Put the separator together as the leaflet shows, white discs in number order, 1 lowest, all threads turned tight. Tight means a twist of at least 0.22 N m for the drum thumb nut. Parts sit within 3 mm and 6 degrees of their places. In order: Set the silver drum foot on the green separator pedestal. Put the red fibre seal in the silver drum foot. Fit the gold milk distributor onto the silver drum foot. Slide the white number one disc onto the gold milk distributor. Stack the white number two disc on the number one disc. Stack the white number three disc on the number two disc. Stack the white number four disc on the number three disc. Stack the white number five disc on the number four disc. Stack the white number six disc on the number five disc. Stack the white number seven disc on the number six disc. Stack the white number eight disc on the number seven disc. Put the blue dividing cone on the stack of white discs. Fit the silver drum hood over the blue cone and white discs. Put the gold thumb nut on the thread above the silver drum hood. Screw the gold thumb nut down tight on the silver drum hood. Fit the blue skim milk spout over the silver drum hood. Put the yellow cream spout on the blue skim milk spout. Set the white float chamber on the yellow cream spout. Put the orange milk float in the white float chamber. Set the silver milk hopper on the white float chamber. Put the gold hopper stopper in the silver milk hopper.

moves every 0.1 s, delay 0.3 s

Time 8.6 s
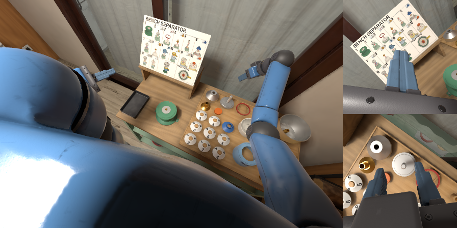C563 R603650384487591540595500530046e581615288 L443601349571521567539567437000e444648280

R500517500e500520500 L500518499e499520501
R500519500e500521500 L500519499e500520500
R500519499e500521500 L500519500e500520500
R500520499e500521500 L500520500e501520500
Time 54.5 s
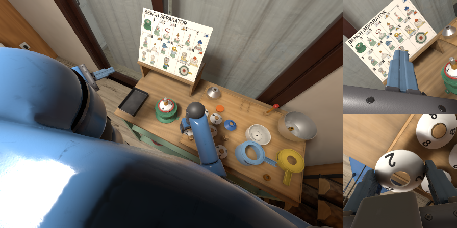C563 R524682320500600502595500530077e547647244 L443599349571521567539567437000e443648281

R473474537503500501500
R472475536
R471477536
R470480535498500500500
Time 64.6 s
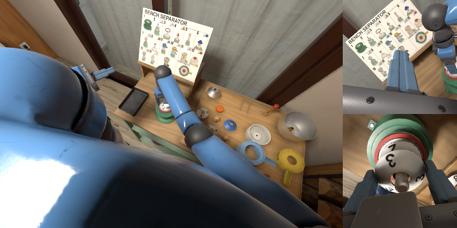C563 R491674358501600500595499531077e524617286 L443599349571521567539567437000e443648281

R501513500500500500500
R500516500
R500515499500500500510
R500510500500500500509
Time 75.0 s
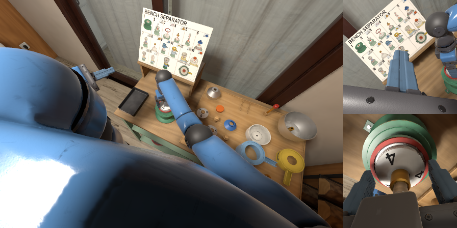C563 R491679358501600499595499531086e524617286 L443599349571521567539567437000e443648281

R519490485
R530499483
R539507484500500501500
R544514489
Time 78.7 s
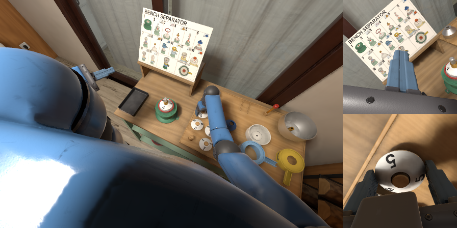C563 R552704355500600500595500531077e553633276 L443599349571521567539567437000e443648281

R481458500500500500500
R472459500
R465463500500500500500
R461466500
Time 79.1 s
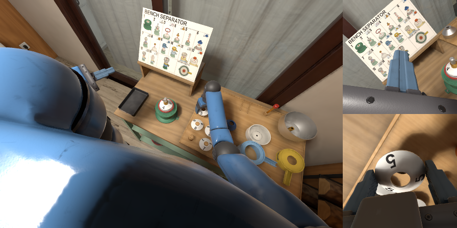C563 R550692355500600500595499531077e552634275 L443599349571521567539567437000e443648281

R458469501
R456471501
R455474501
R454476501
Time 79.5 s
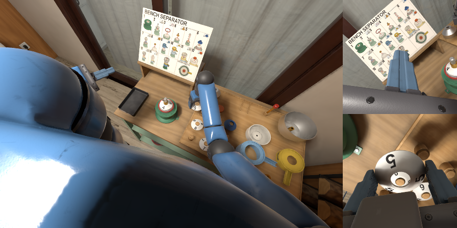C563 R536676355501600501595499531077e546632277 L443599349571521567539567437000e443648281

R453480502
R453483504
R456490505
R461497505
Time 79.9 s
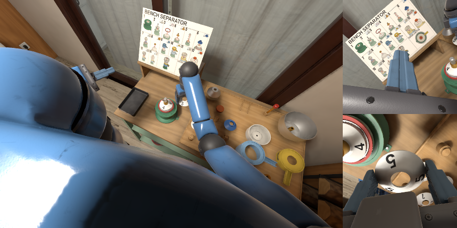C563 R516664355501600501595499531077e537627281 L443599349571521567539567437000e443648281

R471507504499500500500
R481516504
R491524503
R497528501
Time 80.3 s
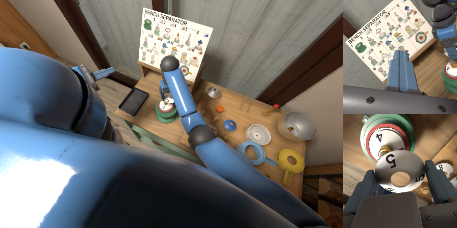C563 R497660357501600500595499531077e527619286 L443599349571521567539567437000e443648281

R500524500
R500515499
R500507499
hold
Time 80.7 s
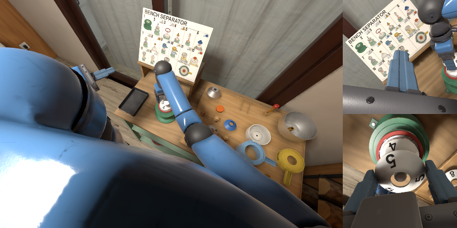C563 R491668359501600499595499531077e524616287 L443599349571521567539567437000e443648281

hold
hold
R501501500
R501504501
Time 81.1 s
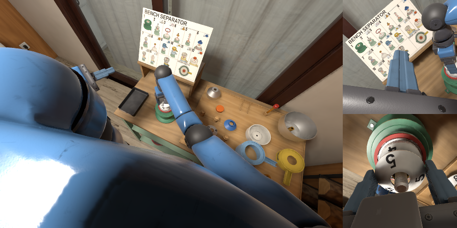C563 R491674358501600499595499531077e524617286 L443599349571521567539567437000e443648281

R501508500500500501500
R500511500
R500513500
R500512500500500500510
R500508500501500500509
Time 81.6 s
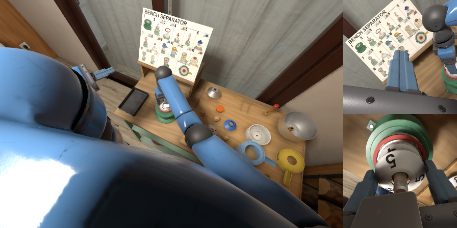C563 R491675359500600499595500531077e524617286 L443599349571521567539567437000e443648281

R500504500
hold
hold
hold
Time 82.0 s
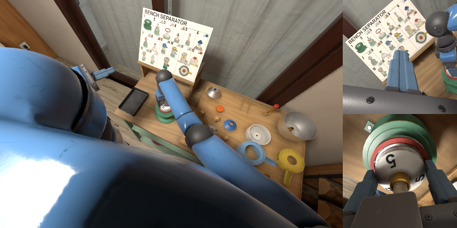C563 R491681359500600500595500531077e525617286 L443599349571521567539567437000e443648281

hold
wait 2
R500492500
R500484500
R502478498
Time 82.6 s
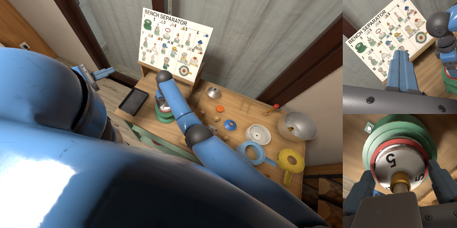C563 R491681359500600500595500531086e525618286 L443599349571521567539567437000e443648281

R506477495
R514483489
R522491483
R532500479
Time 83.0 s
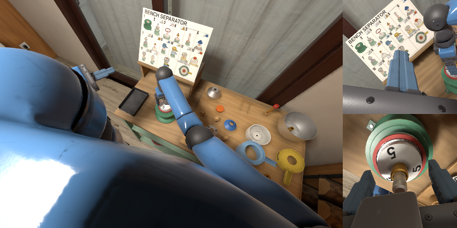C563 R492673358500600500595500531086e525618285 L443599349571521567539567437000e443648281

R540507477
R544512476
R545514477
R545514479
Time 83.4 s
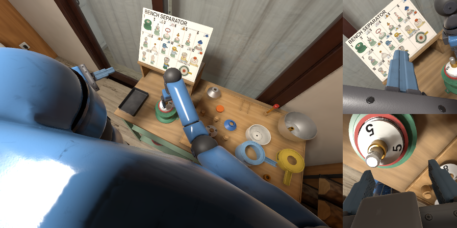C563 R503671351500600501595500531086e531627279 L443599349571521567539567437000e443648281

R545515480
R545515481499501499500
R545514481
R546514481
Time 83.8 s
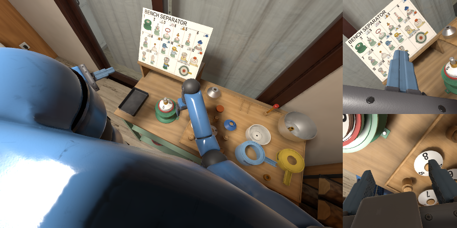C563 R523677341500600500595500531086e541637267 L443599349571521567539567437000e443648281

R545514481
R544515480
R542516479
R535518482
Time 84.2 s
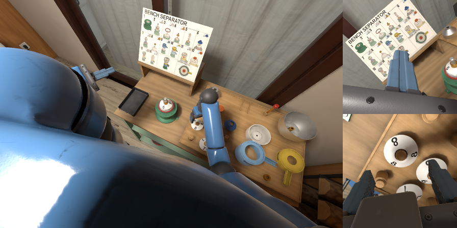C563 R543683333500600500595500530086e550643257 L443599349571521567539567437000e443648281

R525519486
R514516491
R506512496
R502506499
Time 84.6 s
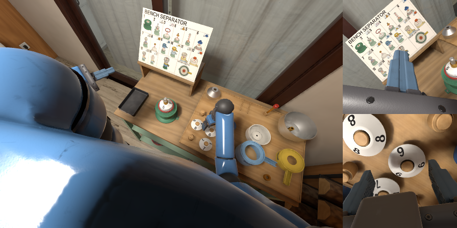C563 R560691324500600500595500530086e555647247 L443599349571521567539567437000e443648281

hold
hold
hold
hold
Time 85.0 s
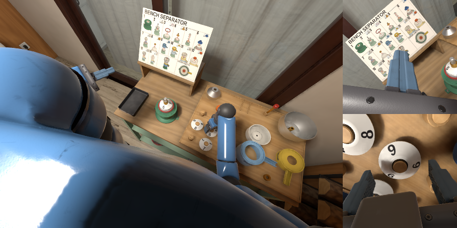C563 R562695322500600500595500530086e555647244 L443599349571521567539567437000e443648281

R499503501
R500506502500499501500
R500510501
R500514500
R500516499
R500515499500500500488
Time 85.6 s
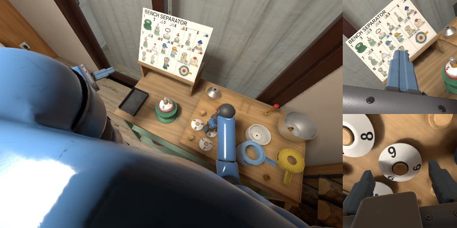C563 R562697323500600500595500531086e555647244 L443599349571521567539567437000e443648281

R500510500
R500505500
hold
hold
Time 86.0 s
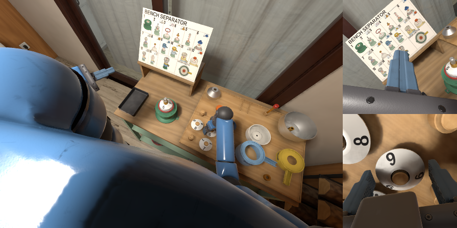C563 R562703323500600499595501531086e555648244 L443599349571521567539567437000e443648281

hold
R500493500500500500496
R499483500
R496473502
R491466505501500500500
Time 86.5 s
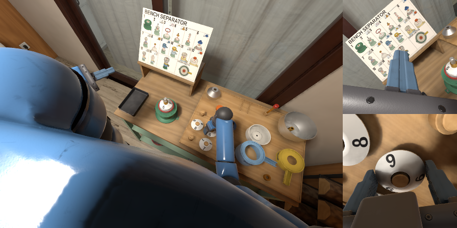C563 R562704323500600500595501531077e555648244 L443599349571521567539567437000e443648281

R480464511502500500500
R470465516503500500500
R463469519504500500500
R459472522504500501500
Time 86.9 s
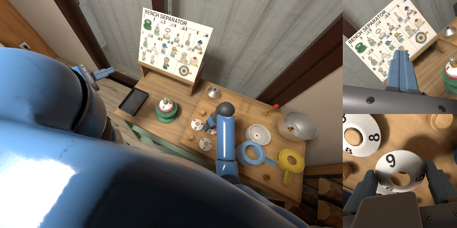C563 R559691325500600501595500531077e555647245 L443599349571521567539567437000e443648281

R457474523
R457476523501500502500
R457478524
R457478523
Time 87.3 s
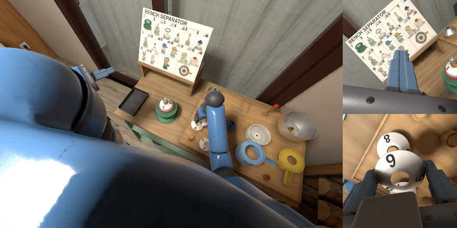C563 R543678333500600506595498531077e551645253 L443599349571521567539567437000e443648281

R457479523500500501500
R456480523499500501500
R455482523498500500500
R455484522497500500500
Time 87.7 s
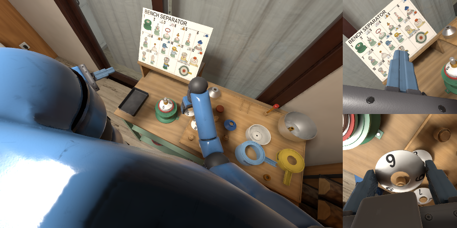C563 R524668344498600507595500531077e544639265 L443599349571521567539567437000e443648281

R456489520496500500500
R460494517496500499500
R469503513497500499500
R479513508
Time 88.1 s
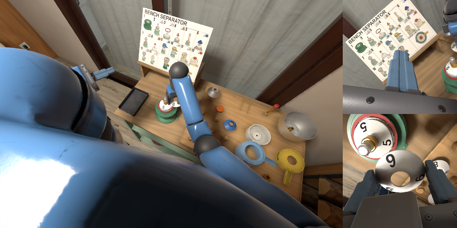C563 R504661354498600502595501530077e533627279 L443599349571521567539567437000e443648281

R489523504
R497528501500500500500
R501523500
R501515500
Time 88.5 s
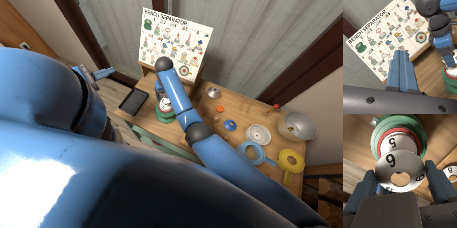C563 R491664358500600498595501530077e525616287 L443599349571521567539567437000e443648281

R500507500
hold
R500500500
hold
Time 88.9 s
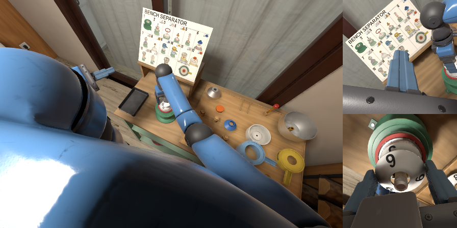C563 R491673359500600498595501530077e524616287 L443599349571521567539567437000e443648281

hold
R501501500
R501504499501499501500
R501508499
R501511500
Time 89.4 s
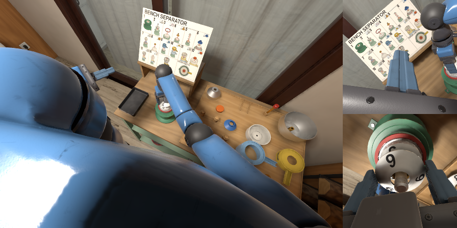C563 R491673359500600498595501530077e524616287 L443599349571521567539567437000e443648281

R500511500
R500511500500500500510
R500508500500500500509
R500503500
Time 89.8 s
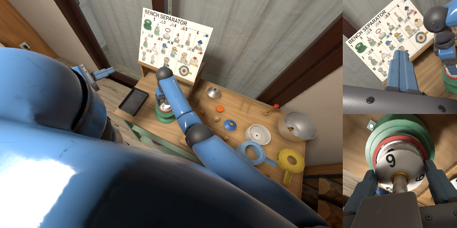C563 R491677359499600499595501531077e525617286 L443599349571521567539567437000e443648281

hold
hold
hold
R500500500
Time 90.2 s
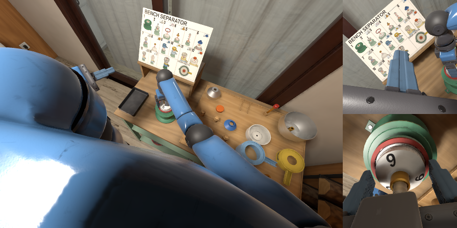C563 R491680359499600499595501531087e525617287 L443599349571521567539567437000e443648281

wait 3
R500492500
R500484500
R502479497
R506479494
R514485488
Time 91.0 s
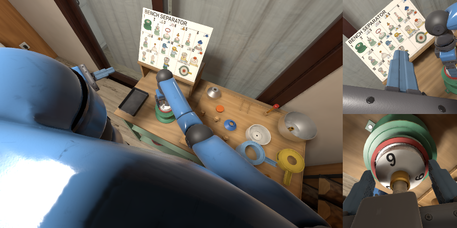C563 R491679359499600499595501531086e525617286 L443599349571521567539567437000e443648281

R522495481
R530505473
R535511467500501499500
R537514465
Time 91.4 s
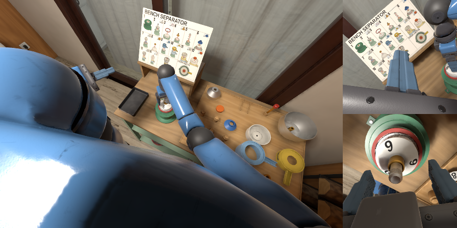C563 R495671356499600499595501531086e527621284 L443599349571521567539567437000e443648281

R537515465
R537516465
R537515465
R537514465
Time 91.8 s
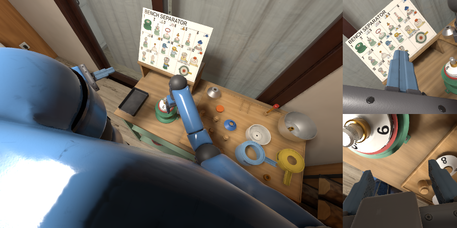C563 R509674343499600500595501530086e536635270 L443599349571521567539567437000e443648281

R537513464
R536512464
R536512464
R536513464500500499500
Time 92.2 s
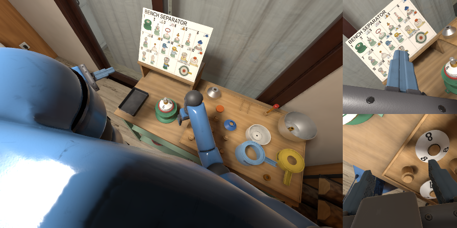C563 R525681327499600500595501530086e545644254 L443599349571521567539567437000e443648281

R535514466
R529517471
R522518478
R513516487
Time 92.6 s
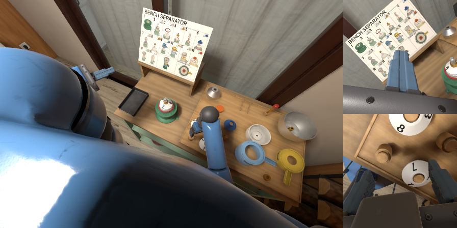C563 R541686312500600500595500530086e552649236 L443599349571521567539567437000e443648281

R505512495
R501507499
hold
hold
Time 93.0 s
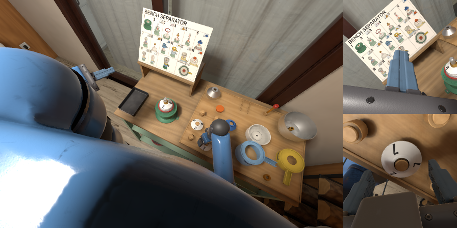C563 R551693302500600500595500530086e553650224 L443599349571521567539567437000e443648281

hold
R500502501501500500500
R501506502
R501511501
R500514500
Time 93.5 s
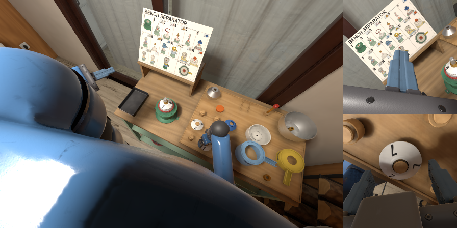C563 R551695301500600499595500530086e554650223 L443599349571521567539567437000e443648281

R500515500
R500514500500500500488
R500509500
R500505500
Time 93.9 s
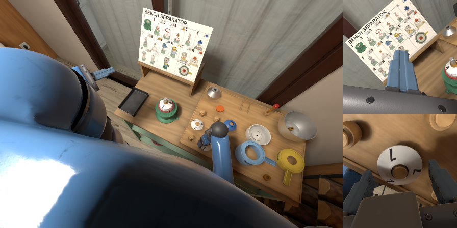C563 R552700302500600500595500530086e554650222 L443599349571521567539567437000e443648281

hold
hold
hold
R500491500500500500496
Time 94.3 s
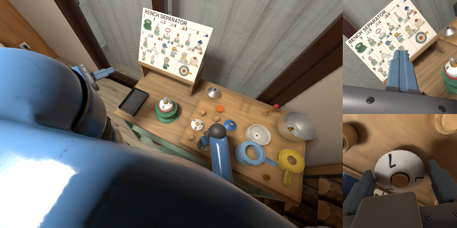C563 R552704302500600500595500530078e554650222 L443599349571521567539567437000e443648281

R499482500
R496472504501500500500
R491466509
R482465518503500501500
